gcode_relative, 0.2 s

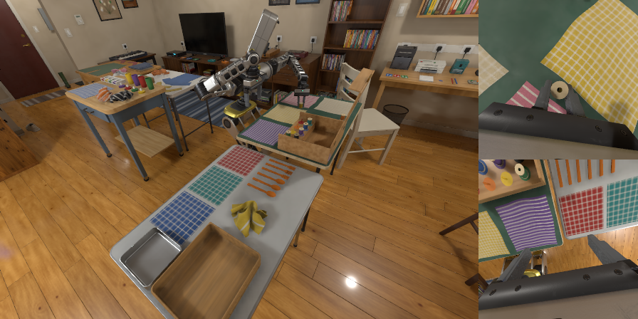R 282 -336 282, 0 0 -100, 5 -100 0, 110. L 308 262 23, 26 -43 -87, -85 -52 0, 26. Base. Camera 899 -1179 728, -52 57 -63, 78 63 -7

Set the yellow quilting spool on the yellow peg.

T2 G91 G1 X0.1 Y-1.1 Z24.3 A0.0 B0.0 C0.0 S0.0
